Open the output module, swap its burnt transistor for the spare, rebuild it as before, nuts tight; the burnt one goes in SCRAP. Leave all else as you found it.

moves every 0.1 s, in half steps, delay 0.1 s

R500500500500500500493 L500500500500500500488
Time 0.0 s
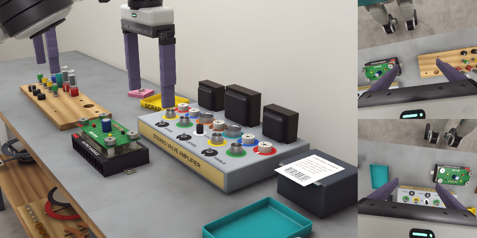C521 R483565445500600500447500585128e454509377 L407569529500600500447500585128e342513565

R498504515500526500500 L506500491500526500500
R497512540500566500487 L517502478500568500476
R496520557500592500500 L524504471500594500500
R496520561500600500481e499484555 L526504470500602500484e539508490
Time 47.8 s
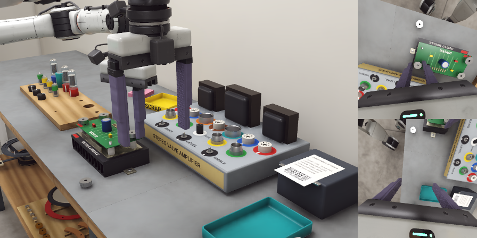C521 R487571412500600500583500556107e434505358 L469598475501600500430500571034e423539534

L500500500500618500500e500498500
L498500501502618499500
L500500500502620499500
L500502500500620500500
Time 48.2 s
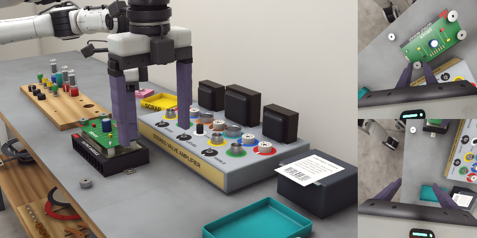C521 R487571412500600500583500556107e434505358 L469598475501600500511500599034e423539534

L500500500500618500500e500496500
L500500500502618499500
L500500500502618499500
L500500500500618500500
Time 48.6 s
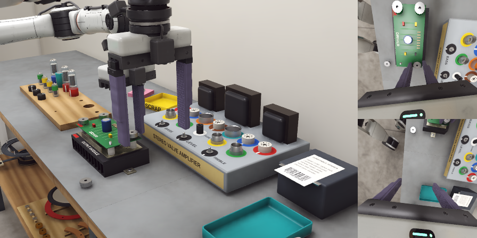C521 R487571412500600500583500556107e434505358 L469598475501600500585500553034e423539534

L500500500500618500500
L500500500502618499500e498494501
L500500500502618499500
L500500500500618500500
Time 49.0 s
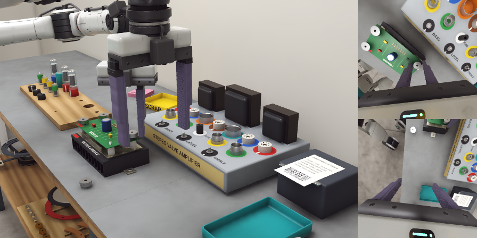C521 R487571412500600500583500556107e434505358 L469598475500600500591500458034e423539534

L500500500500618500500
L500500500500618500500e500496500
L500500500500620500500
L500500500499618498500
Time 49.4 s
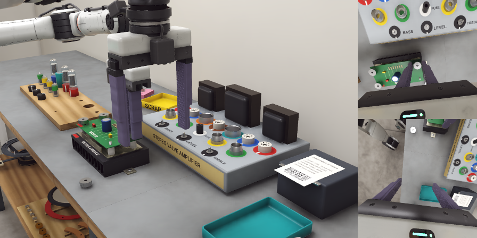C521 R487571412500600500583500556107e434505358 L469598475500600500535500406034e423540534

L500502500499618498500
L500500500502618499500
L500500500502610499465e502498496
L500500500500570500500
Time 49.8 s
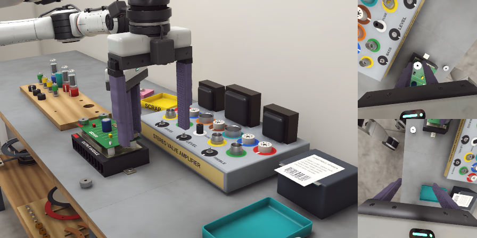C521 R487571412500600500583500556107e434505358 L469598475500600500450500414034e423541534

hold
L500500500
L500500500500500500500
hold
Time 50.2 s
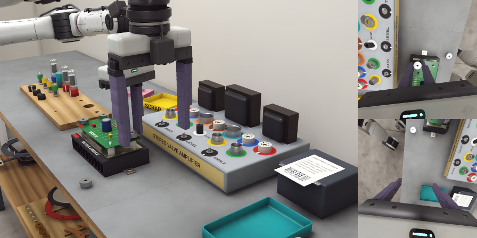C521 R487571412500600500583500556107e434505358 L469598475500600500433500426024e423541534

hold
hold
L502498499500450500500
L502498499500400500500e498492501
L502498499500384500500
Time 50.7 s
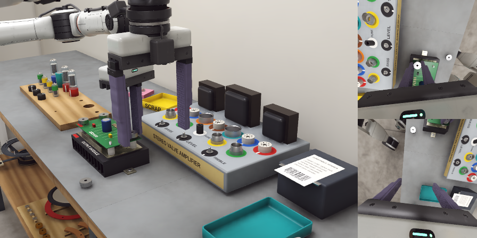C521 R487571412500600500583500556107e434505358 L469598475500600500454500411024e423540534

L500498500500382500500
L500498500500382500500
L500498500500382500500
L502498499500382500500e498492501
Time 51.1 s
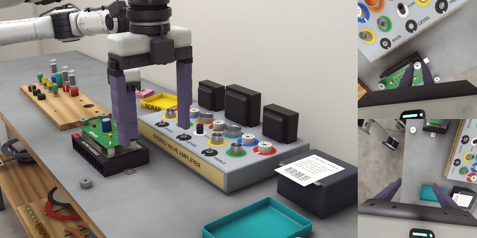C521 R487571412500600500583500556107e434505358 L469598475500600500539500408024e423541534

L502498499500380500500
L500498500500380500500
L500498500500382500500
L500498500500382500500
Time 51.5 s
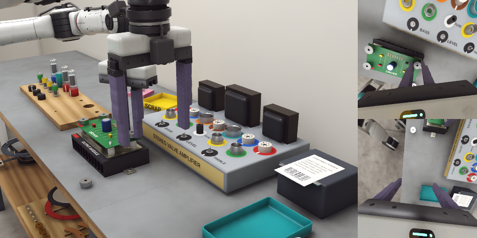C521 R487571412500600500583500556107e434505358 L469598475500600500596500473024e423540534

L500498500500382500500e500496500
L500498500500382500500
L500498500500382500500e500496500
L500498500500380500500
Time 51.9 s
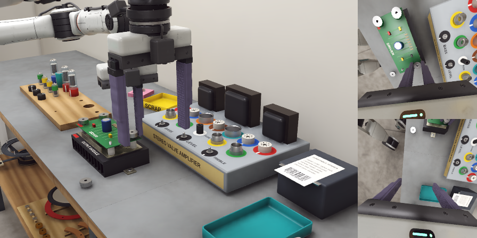C521 R487571412500600500583500556107e434505358 L469598475500600500582500558024e423539534

L500498500499380498500e500492500
L500498500499382498500
L500498500498382501500
L500498500498382501500
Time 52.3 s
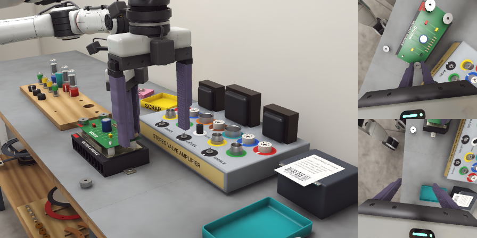C521 R487571412500600500583500556107e434505358 L469598475501600500506500600024e423539534

L500498500500382500500e498492501
L500498500499382498500
L500498500499380498500
L500498500500380500500
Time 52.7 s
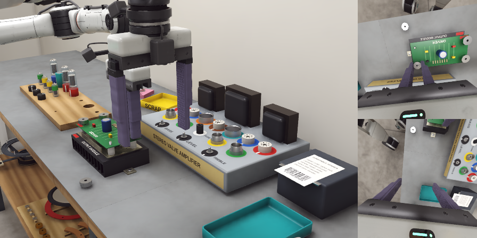C521 R487571412500600500583500556107e434505358 L469598475500600500426500568024e423538534

L502498499499382498500e500494500
L502498499499382498500
L500498500497390499510
L500500500499430498500
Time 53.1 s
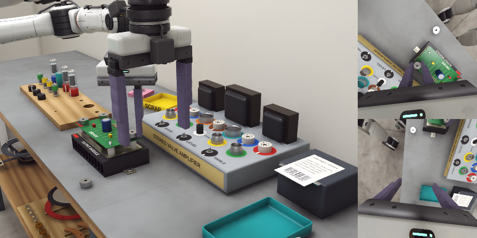C521 R487571412500600500583500556107e434505358 L469598475500600500401500486024e423538534

hold
L500500500500496500500
L500500500500508500500
L500500500500550500500e500496500
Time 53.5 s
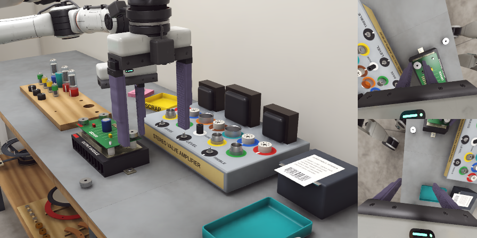C521 R487571412500600500583500556107e434505358 L469598475501600500406500466034e423538534

L500500500500594500500
L500500500500614500500
L500502500500618500500e500500500
L500500500500620500500
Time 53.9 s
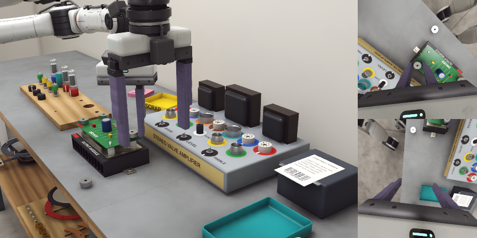C521 R487571412500600500583500556107e434505358 L469598475500600499406501534034e423538534

L501498502502618499500
L500500500502618499500
L500500500500618500500e502498496
L500500500501618502500
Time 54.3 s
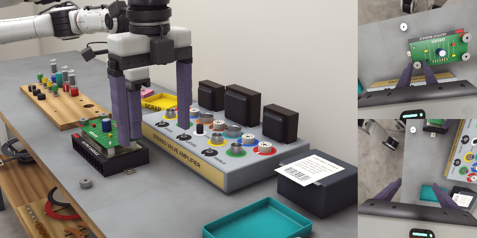C521 R487571412500600500583500556107e434505358 L469598475501600500467501594034e423539534

L500500500502618499500
L500500500502620499500
L498500501500620500500e500496500
L500500500500618500500
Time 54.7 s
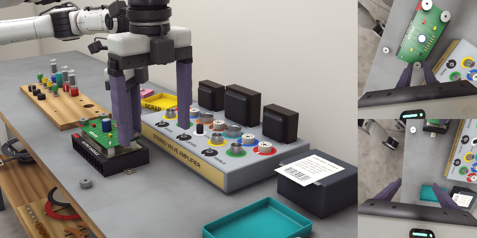C521 R487571412500600500583500556107e434505358 L469598475500600500553500585034e423539534

L500500500502618499500
L500500500502618499500
L500500500500618500500
L500500500500618500500e500496500
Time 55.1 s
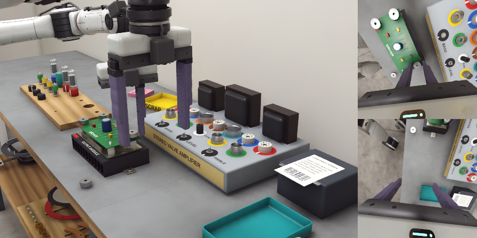C521 R487571412500600500583500556107e434505358 L469598475500600500599500512034e423540534

L500500500500618500500
L500500500500618500500
L500500500500618500500
L500500500500618500500e500498500
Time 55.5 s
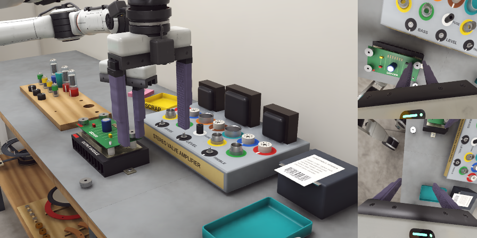C521 R487571412500600500583500556107e434505358 L469598475500600500572500431034e423540534

L500500500502618499500
L500500500499620498500
L500502500500620500500
L501500502500618500500e500498500
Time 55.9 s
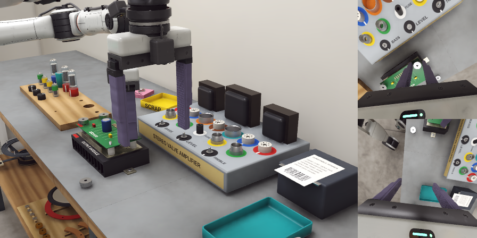C521 R487571412500600500583500556107e434505358 L469598475500600500491500400034e423541534

L502498499500610500466
L500500500500568500500
L499502498500524500500
L500500500
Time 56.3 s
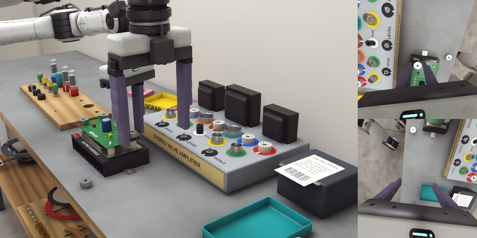C521 R487571412500600500583500556107e434505358 L469598475500600500433500425034e423541534

hold
hold
hold
hold
L500500500500450500500
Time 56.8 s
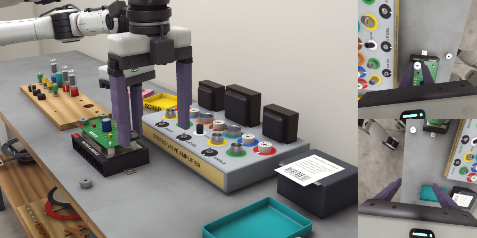C521 R487571412500600500583500556107e434505358 L469598475500600500433500426023e423541534

L500498500500402500500e500496500
L500500500500384500500
L500500500500382500500
L500500500500382500500e498494501
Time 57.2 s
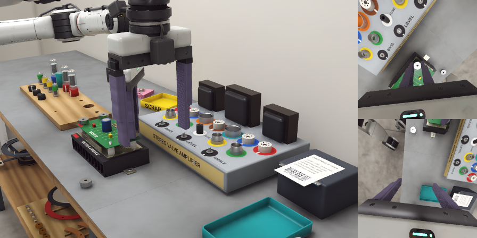C521 R487571412500600500583500556107e434505358 L469598475500600500507500400023e423541534

L500500500500382500500
L500500500500380500500
L500498500500380500500
L500498500500382500500e500496500
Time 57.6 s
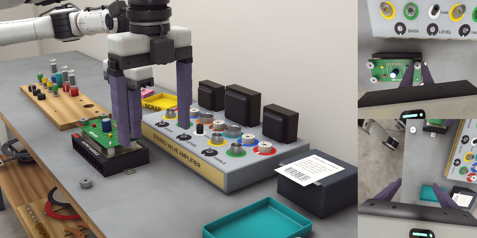C521 R487571412500600500583500556107e434505359 L469598475500600500582500443023e423540534

L500498500500382500500
L502498499499382498500
L502500499500382500500e498494501
L502500499500382500500
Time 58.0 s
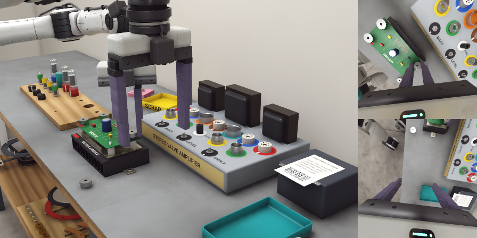C521 R487571412500600500583500556107e434505358 L469598475500600500596500528023e423539534

L502500499499380498500
L502498499499380498500
L502498499499382498500e498496504
L502500499499382498500
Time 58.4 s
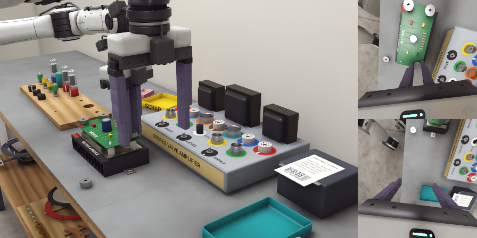C521 R487571412500600500583500556107e434505358 L469598475500600500538500592023e423539534

L502500499500382500500
L502500499498382501500e500496500
L502500499499382498500
L503500501499382498500
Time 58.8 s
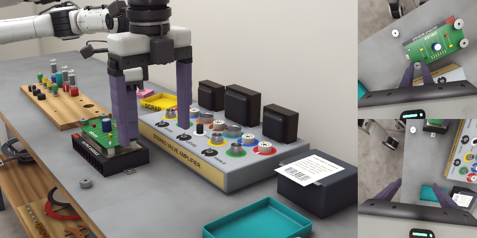C521 R487571412500600500583500556107e434505358 L469598475500600500453500588023e423538534

L503498501499380498500e500496500
L503498501500380500500
L503498501499382498500
L501500502499382498500e498492504
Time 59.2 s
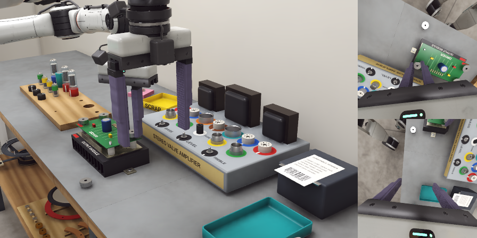C521 R487571412500600500583500556107e434505358 L469598475500600500402500518023e423538534

L501500502500390500511
L501500502500430500500
L500500500499474498500
hold
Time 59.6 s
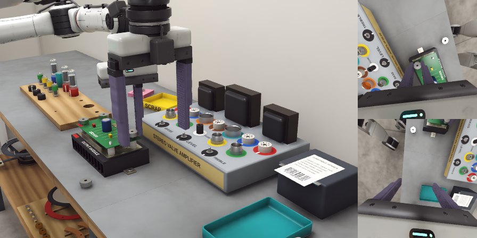C521 R487571412500600500583500556107e434505358 L469597475500600500406500465034e423537534

L500500500500508500500
L500500500500548500500
L500500500500592500500
L500500500500612500500e500500500
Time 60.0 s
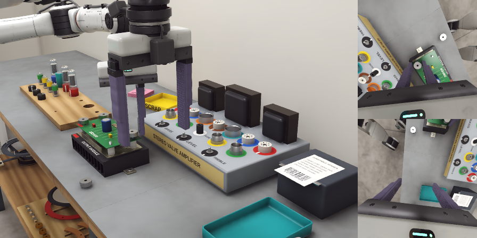C521 R487571412500600500583500556107e434505358 L469597475500600500400500500034e423538534

L500500500500614500500
L500500500502614499500
L500502500502614499500
L500500500500614500500e502496496
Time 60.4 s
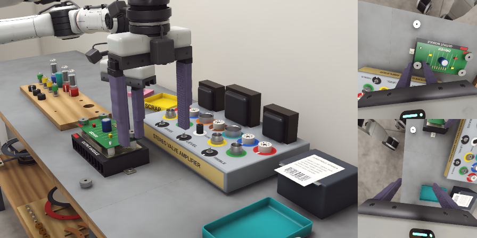C521 R487571412500600500583500556107e434505358 L469598475501600500435501576034e423539534

L500500500500614500500
L500498500502614499500
L500500500502614499500
L500500500500614500500
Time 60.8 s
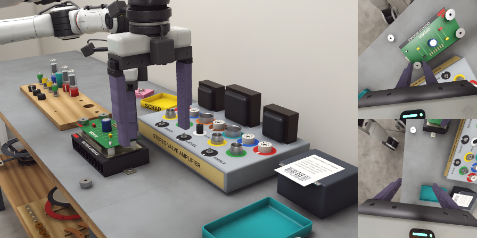C521 R487571412500600500583500556107e434505358 L469597475501600500515500599034e423539534

L500500500500614500500e500498500
L500500500502614499500
L500500500502606499466
L500500500500566500500
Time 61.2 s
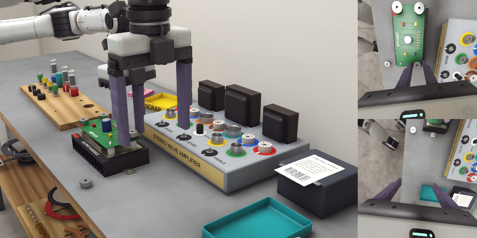C521 R487571412500600500583500556107e434505358 L469597475501600500583500555034e423539534

L500500500500524500500
hold
L501500502500492500500
L501500502500452500500
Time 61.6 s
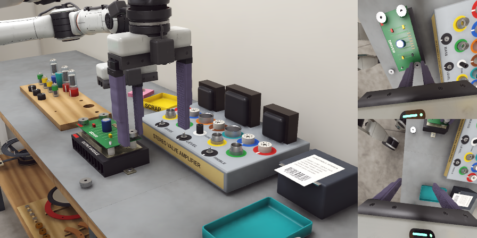C521 R487571412500600500583500556107e434505358 L469597475500600499588500548024e423540534

L501500502500408500500e500494500
L500498500500388500500
L500498500500386500500
L500498500500386500500e498492501
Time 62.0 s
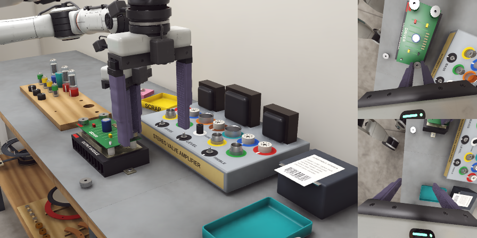C521 R487571412500600500583500556107e434505358 L469597475501600500531500595024e423539534

L500498500498386501500
L500498500498386501500
L500498500498386501500
L500496500500386500500e498492501
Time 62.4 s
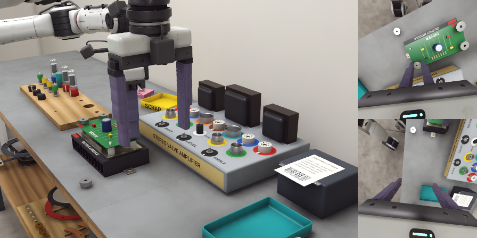C521 R487571412500600500583500556107e434505358 L469597475500600500448500585024e423539534

L500496500500386500500
L499496498500386500500
L499496498500386500500
L501496497500386500500e498494501
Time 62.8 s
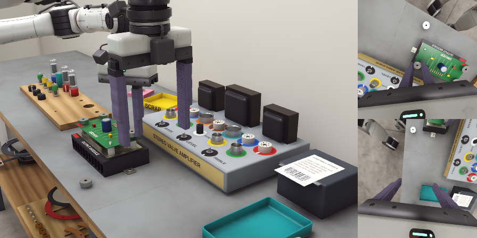C521 R487571412500600500583500556107e434505358 L469597475500600500401500516024e423538534

L500498500499394498500
L500500500499434498500
L500500500498476501500
hold
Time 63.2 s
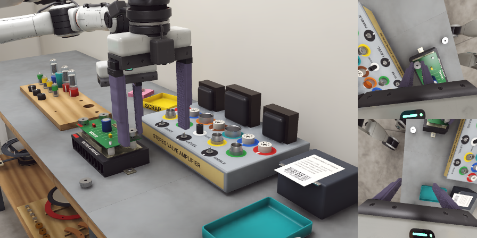C521 R487571412500600500583500556107e434505358 L469597475500600500406500466023e423537534

L500500500500500500500
hold
L499498498500502500500
L491480496500514500500
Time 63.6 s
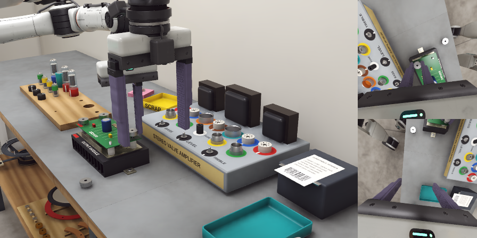C521 R487571412500600500583500556107e434505358 L469597475500600500406500466023e423537534

L478466491500532500500
L452474480500562500500
L433492472500588500500e495496510
L424500470500598500500e495494508
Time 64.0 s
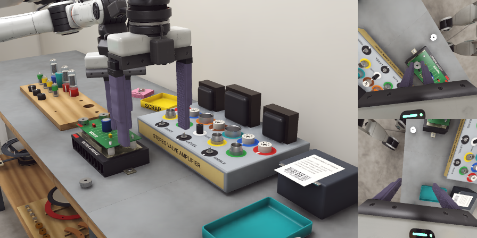C521 R487571412500600500583500556107e434505358 L459592471501600500400501509023e422535536

L423500468501600502500
L425500467501602502500
L429504469501602502500
L440518476501602502500
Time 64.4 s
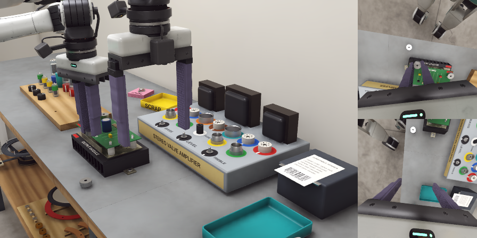C521 R487571412500600500583500556107e434505358 L443592464501600500435501576023e422536536

L457534480501602502500
L476552489500602500500
L490564495500602500500e501534502
L497572499500600500500e498534504
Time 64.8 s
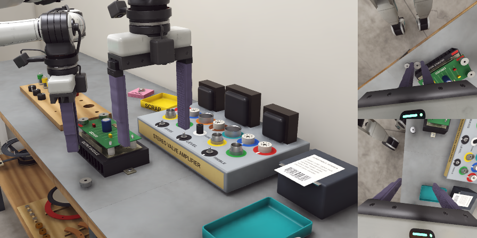C521 R487571412500600500583500556107e434505358 L437603461500600500507500600023e423543535

L500572500500594500500
L500558500500560500500
L500538500500522500511
L500518500
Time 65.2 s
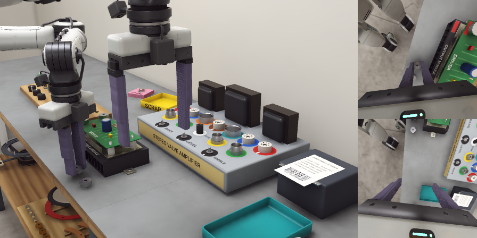C521 R487571412500600500583500556107e434504358 L436615461500600500550500587023e422549535

hold
hold
hold
hold
